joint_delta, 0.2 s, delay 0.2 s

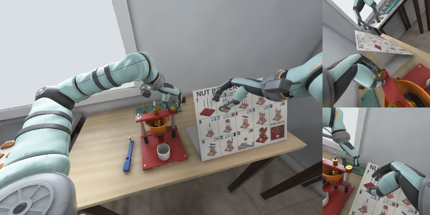R joints 97 57 -56 112 99 -62 78, 490 24 1109, -11 49 -86, 85 49 18, 26, tips 13 20 105, 20 59 105, 6 59 105. L joints 82 80 -49 116 120 -77 30, 487 181 1045, -1 0 -100, -64 77 0, 20, tips 15 -21 104, 16 -56 106, 3 -52 105. Torso joints 193. Base. Head 28 29. Camera 174 44 1324, 66 41 -63, 46 -88 -9

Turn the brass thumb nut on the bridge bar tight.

R500501500501500500501499t500500500m500499500 L490489513477548489415485t498476492i501520493m501505498 B500500500 E500500
